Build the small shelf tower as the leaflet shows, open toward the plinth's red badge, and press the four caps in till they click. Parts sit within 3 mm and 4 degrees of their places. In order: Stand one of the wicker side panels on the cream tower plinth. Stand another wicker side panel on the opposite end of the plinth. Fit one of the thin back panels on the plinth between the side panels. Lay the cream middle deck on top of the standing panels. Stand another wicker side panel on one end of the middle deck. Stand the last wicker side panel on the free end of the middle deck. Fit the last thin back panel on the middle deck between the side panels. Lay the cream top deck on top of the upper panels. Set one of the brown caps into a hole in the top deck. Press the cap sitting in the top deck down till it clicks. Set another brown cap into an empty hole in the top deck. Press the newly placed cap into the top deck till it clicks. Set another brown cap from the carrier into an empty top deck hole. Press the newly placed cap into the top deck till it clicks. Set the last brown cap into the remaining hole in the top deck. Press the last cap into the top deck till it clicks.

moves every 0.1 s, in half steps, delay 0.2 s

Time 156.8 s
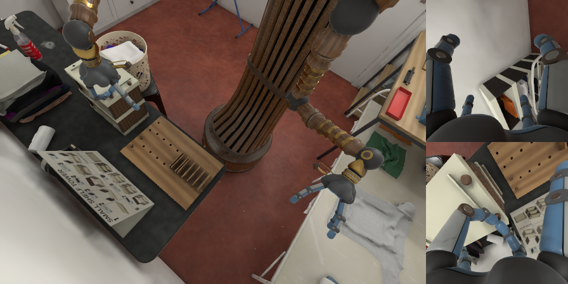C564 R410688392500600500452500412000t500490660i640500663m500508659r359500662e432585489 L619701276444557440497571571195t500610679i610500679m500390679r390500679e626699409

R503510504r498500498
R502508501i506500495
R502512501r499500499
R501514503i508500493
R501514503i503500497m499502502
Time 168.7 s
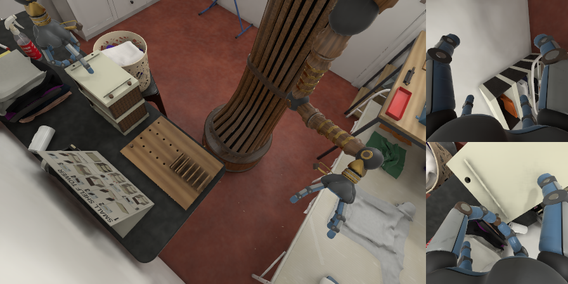C564 R361687432509599492452498413013t500484663i615500677m500517662r373500672e432595504 L619701276444557440497571571195t500610679i610500679m500390679r390500679e627699409

R504510500
R502506501
R502506501
R504504502
hold
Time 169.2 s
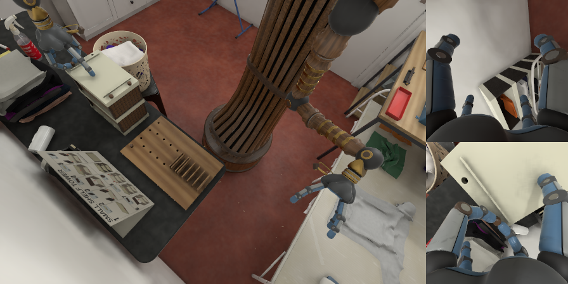C564 R361691432509599492452498412013t500484663i615500677m500517662r373500672e432596503 L619701276444557440497571571195t500610679i610500679m500390679r390500679e627699409

hold
R502498501
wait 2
Rt500503498m500496498
Rt500501499m500499499
Rt500499500m500501500
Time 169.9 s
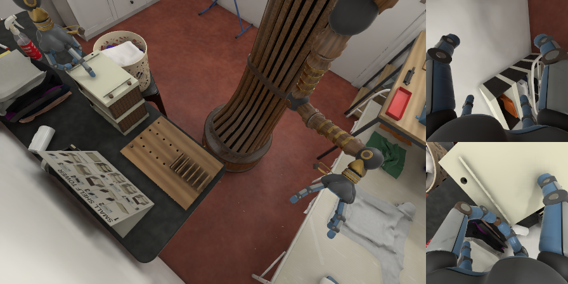C564 R361692432509599492452498413013t500484663i615500677m500517662r373500672e432597503 L619701276444557440497571571195t500610679i610500679m500390679r390500679e627699409

Rt500498500m500501500
Rt500498500m500502500
Rt500498500m500502500
Rt500498500
Ri514500493r491500494
